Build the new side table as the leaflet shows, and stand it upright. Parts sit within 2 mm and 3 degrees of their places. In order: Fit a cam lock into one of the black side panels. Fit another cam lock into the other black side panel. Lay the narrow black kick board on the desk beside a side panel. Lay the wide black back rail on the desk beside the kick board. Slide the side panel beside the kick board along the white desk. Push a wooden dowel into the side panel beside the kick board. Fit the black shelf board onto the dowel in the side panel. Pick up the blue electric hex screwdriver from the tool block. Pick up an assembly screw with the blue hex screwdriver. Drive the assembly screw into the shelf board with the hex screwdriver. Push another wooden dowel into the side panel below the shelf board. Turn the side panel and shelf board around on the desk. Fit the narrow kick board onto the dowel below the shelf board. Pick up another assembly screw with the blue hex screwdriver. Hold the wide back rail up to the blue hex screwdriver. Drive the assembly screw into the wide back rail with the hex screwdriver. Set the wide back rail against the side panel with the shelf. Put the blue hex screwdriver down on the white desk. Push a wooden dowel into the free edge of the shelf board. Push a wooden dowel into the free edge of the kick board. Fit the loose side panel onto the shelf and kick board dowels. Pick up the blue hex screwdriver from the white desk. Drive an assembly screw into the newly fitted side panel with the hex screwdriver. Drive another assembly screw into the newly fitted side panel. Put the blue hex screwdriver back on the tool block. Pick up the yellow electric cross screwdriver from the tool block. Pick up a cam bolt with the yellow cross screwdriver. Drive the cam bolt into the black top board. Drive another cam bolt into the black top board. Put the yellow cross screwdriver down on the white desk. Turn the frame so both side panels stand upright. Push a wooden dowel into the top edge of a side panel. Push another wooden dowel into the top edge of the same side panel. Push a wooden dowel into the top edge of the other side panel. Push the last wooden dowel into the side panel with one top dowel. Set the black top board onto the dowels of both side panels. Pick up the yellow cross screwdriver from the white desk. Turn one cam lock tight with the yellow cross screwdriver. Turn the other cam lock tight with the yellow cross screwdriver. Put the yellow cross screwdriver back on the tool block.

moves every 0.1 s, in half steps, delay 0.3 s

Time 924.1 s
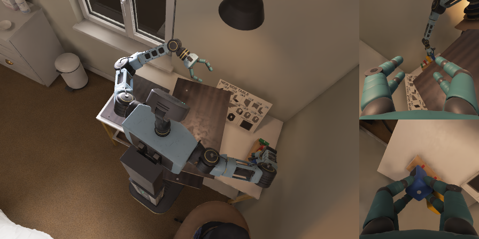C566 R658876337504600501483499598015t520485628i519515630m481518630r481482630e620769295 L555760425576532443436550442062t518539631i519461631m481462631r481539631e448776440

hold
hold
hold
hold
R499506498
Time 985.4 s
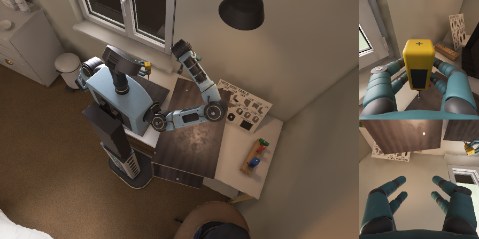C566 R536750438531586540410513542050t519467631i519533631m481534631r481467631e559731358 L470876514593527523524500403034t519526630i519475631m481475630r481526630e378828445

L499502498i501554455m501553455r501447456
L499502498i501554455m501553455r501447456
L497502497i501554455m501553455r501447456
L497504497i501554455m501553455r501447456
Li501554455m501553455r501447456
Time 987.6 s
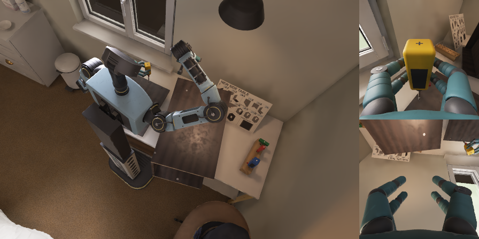C566 R536750437531586540410513542050t519467631i519533631m481534631r481467631e559731358 L471877514593526524525501403034t519526630i519475630m481475630r481526630e380829445

hold
L499516498
hold
hold
L500514500
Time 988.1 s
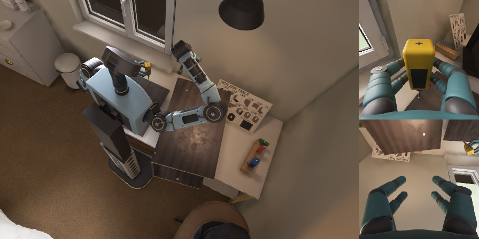C566 R535750437531586540410513542050t519467631i519533631m481534631r481467631e559731358 L471878514593527524525501403034t519525630i519475630m481475630r481526631e380829445

L500516500
hold
hold
L499516498
hold
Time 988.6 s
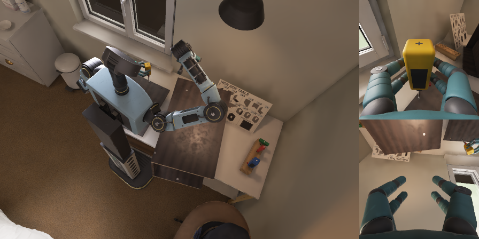C566 R535750437531586540410513542050t519467631i519533631m481534631r481467631e559731358 L471878514593527524525501403034t519525630i519475630m481475630r481526631e380829445

hold
hold
L500516500
hold
hold
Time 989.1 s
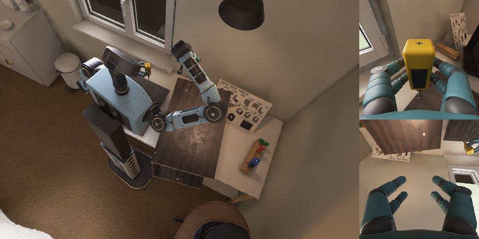C566 R535750437531586540410513542050t519467631i519533631m481534631r481467631e559731358 L471879514593527525525501403034t519525630i519475630m481475630r481526631e381830444

hold
L499516498
hold
hold
hold
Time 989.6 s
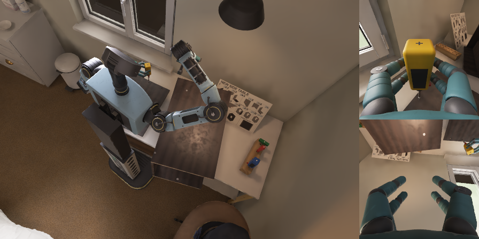C566 R535750437531586540410513542050t519467631i519533631m481534631r481467631e559731358 L471879514593527525526501403034t519525630i519475630m481475630r481526631e381830444

L500516500
L500518500
hold
L500516500
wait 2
L500518500
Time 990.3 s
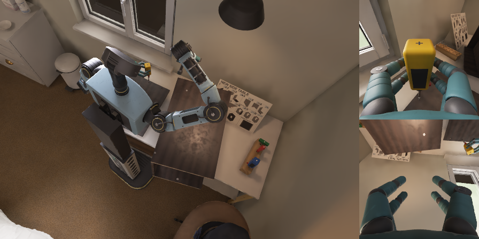C566 R535750437531586540410513542050t519467631i519533631m481534631r481467631e559731358 L471879514593526525526501403034t519525630i519475630m481475630r481526631e381830444

hold
hold
L499516498
hold
hold
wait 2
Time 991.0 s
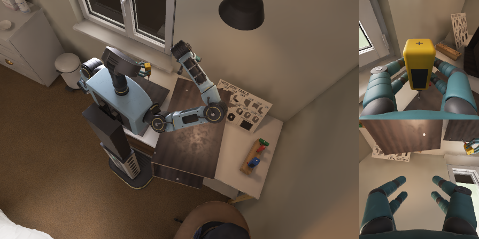C566 R535750437531586540410513542050t519467631i519533631m481534631r481467631e559731358 L471879514593526526526501404034t519525630i519475630m481475630r481526631e381830444

hold
hold
hold
L500518500
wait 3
L500516500
hold
hold
L500518500
hold
hold
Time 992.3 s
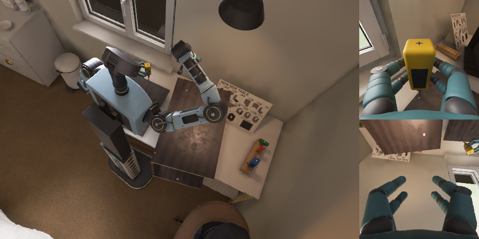C566 R535750437531586540410513542050t519467631i519533631m481534631r481467631e559731358 L470879514593526526526501404034t519525630i519475630m481475630r481526631e381830444

L499516498498496501500
L500514497498490501500
L500510497498490501500
L500508497
L499502498
L500496500
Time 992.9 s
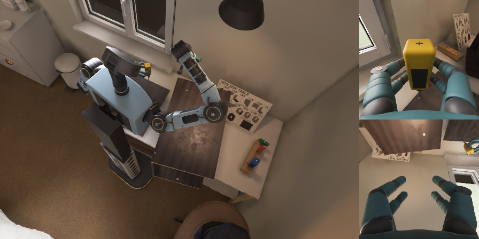C566 R535750437531586540410513542050t519467631i519533631m481534631r481467631e559731358 L471879514592526530531501405034t519525630i519475630m481475630r481526631e381830443

L500484500
L500472500
L500460497
L499456496
L499466496
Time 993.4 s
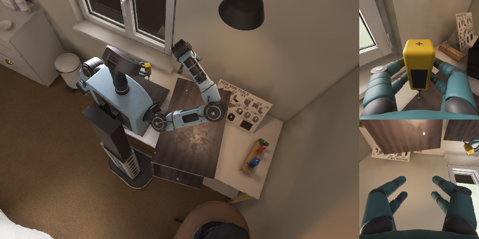C566 R536751438531586540410513542050t519467631i519533631m481534631r481467631e559731358 L471878514591527531532501405034t519525630i519475630m481475630r481526631e380830441

hold
hold
hold
hold
hold
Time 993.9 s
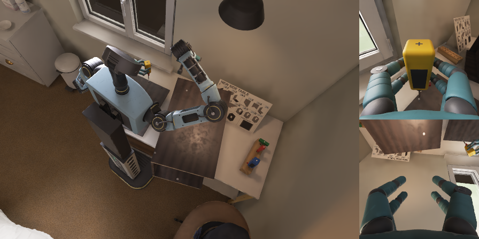C566 R535750438531586540410513542050t519467631i519533631m481534631r481467631e559731358 L470872514591527530531500405034t519525630i519475630m481475630r481526631e375827443

B501497496
B504488483
B508475464
B512463447
B514456437
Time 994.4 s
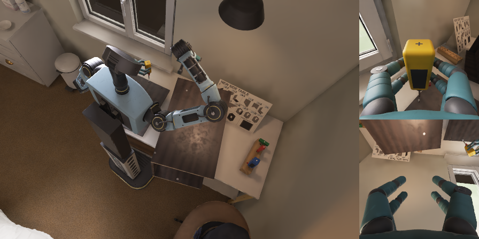C566 R536750437532586540411513543050t519467631i519533631m481534631r481467631e559731357 L472872514592527529530500405034t519525630i519475630m481475630r481526631e376827443

B514453433
B514455436
B512462446
B509474461
B504487480
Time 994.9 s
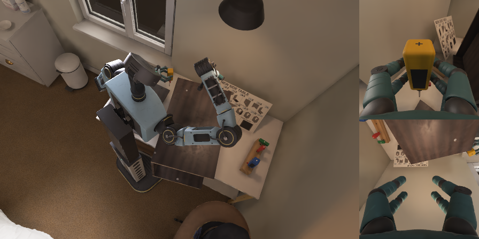C566 R567751409539586533421513560050t519467631i519533631m481534631r481467631e571732329 L519872496596528510511501401034t519525630i519475630m481475630r481526631e405827447

hold
hold
hold
hold
hold
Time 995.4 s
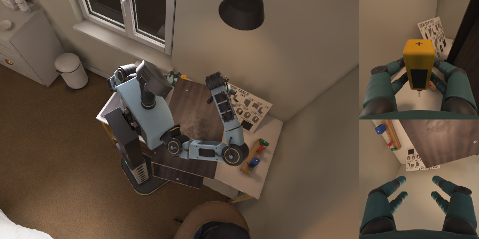C566 R576750394542586529427513567050t519467631i519533631m481534631r481467631e575731311 L537872486596527502501500400034t519525630i519475630m481475630r481526631e425827446

hold
hold
hold
hold
hold
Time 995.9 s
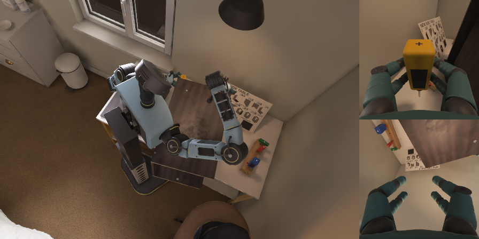C566 R577751394542586529427513567050t519467631i519533631m481534631r481467631e575731311 L537872486596527502502501400034t519525630i519475630m481475630r481526631e425827446

hold
hold
L522492495504500499500
L546484493509498498500
L579474491513498494500
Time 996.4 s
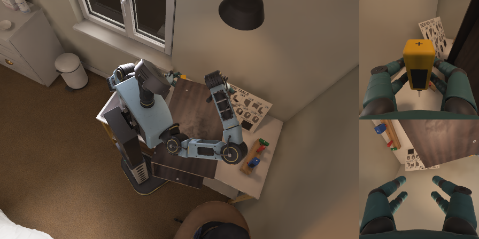C566 R576750394542586529427513567050t519467631i519533631m481534631r481467631e575731311 L537872486596527502502500400034t519525630i519475630m481475630r481526631e425827446

L600466489518496493500
L619462486520496493500
L626458483522496492500
L626458486523498494500
L621460485522498492500
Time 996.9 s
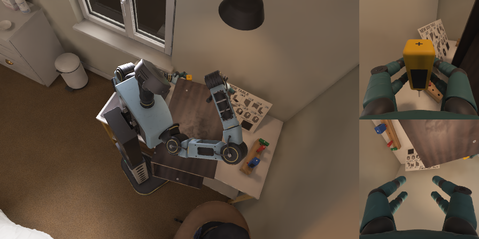C566 R576750394542586529427513567050t519467631i519533631m481534631r481467631e575731311 L550868485597524505503508400034t519525630i519475630m481475630r481526631e431830448

L602472490519498495500
L581488494515498496500
L552512500510498497500
L528532505
L511546509
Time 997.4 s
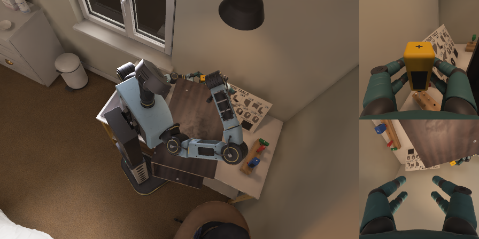C566 R576751394542586529427513567050t519467631i519533631m481534631r481467631e575731311 L575862483598518510506522403034t519525630i519475630m481475630r481526631e450833450

L503546510
L501534507
hold
hold
hold
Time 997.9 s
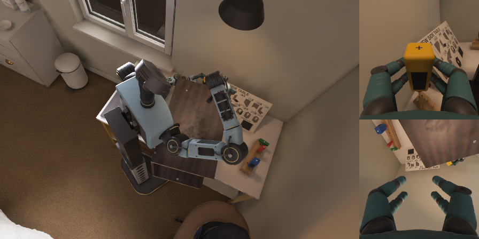C566 R576750394542586529427513567050t519467631i519533631m481534631r481467631e575731311 L580869485598517511506525403034t519525630i519475630m481475630r481526631e462834443

hold
hold
hold
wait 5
L497496497
L497492497
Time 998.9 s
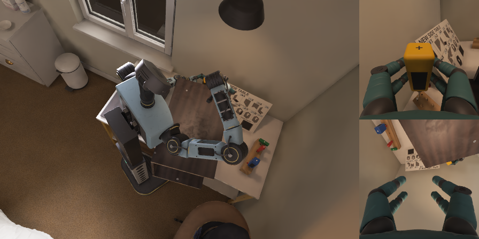C566 R576751394542586529427513567050t519467631i519533631m481534631r481467631e575731311 L580870485598517511507525403034t519525630i519475630m481475630r481526631e464834442

L496490498
L495490504
L494492508
L495494512
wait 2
L498500501
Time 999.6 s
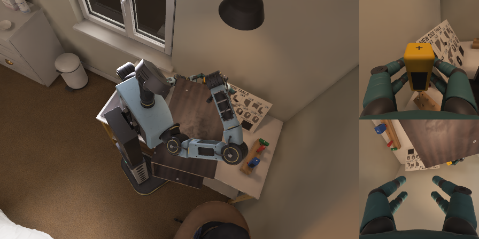C566 R576751394542586529427513567050t519467631i519533631m481534631r481467631e575731311 L580869485598517511507525403034t519525630i519475630m481475630r481526631e463834443

hold
L497502500
hold
L497502500
hold
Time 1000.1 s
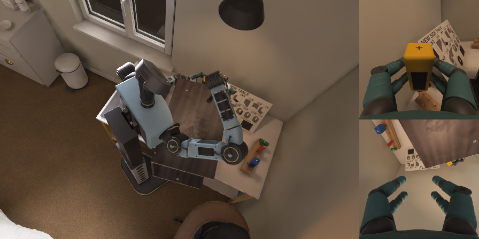C566 R576751394542586529427513567050t519467631i519533631m481534631r481467631e575731311 L580869487598517511506525403034t519525630i519475630m481475630r481526631e464834443

L500502500
hold
L498502501
L497502500
L497502500
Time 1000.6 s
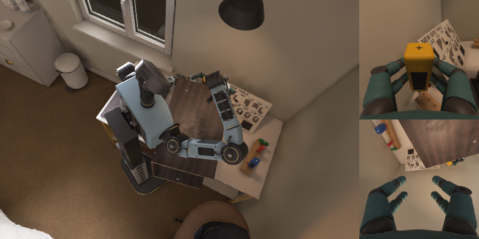C566 R576751394542586529427513567050t519467631i519533631m481534631r481467631e575731311 L580870487598517511507525403034t519525630i519475630m481475630r481526631e465834443

L497502500
L498504501
hold
L498500501
hold
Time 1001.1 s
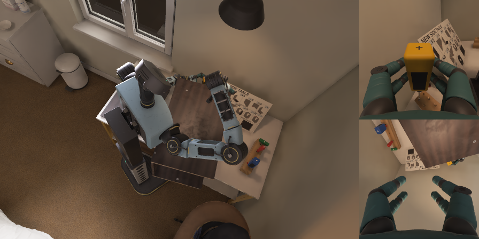C566 R576750394542586529427513567050t519467631i519533631m481534631r481467631e575731311 L580871487598517511506525403034t519525630i519475630m481475630r481526631e465833443

hold
L497500500
hold
hold
hold
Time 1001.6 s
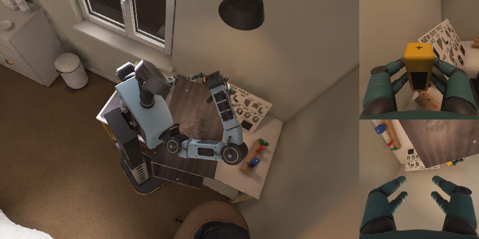C566 R576751394542586529427513567050t519467631i519533631m481534631r481467631e575731311 L580871487598517511506525403034t519525630i519475630m481475630r481526631e466833443

hold
hold
hold
L497498500
hold
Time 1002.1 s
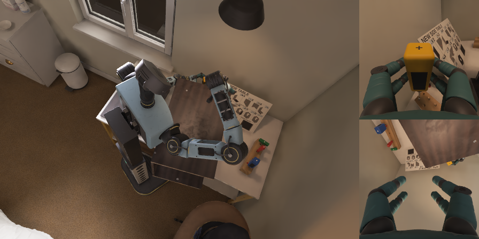C566 R577751394542586529427513567050t519467631i519533631m481534631r481467631e575731311 L580871487598517511507525403034t519525630i519475630m481475630r481526631e466833443

hold
hold
L496490498
L496482495
L495474494
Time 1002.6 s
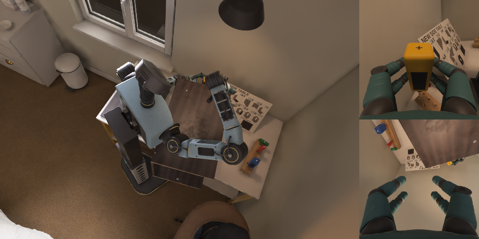C566 R576750394542586529427513567050t519467631i519533631m481534631r481467631e575731311 L580871487598517511507525403034t519525630i519475630m481475630r481526631e466833443

L496472493498500501500
L497468500496500501500
L501466507491500502500
L505464519487500503500
L508462525483500504500
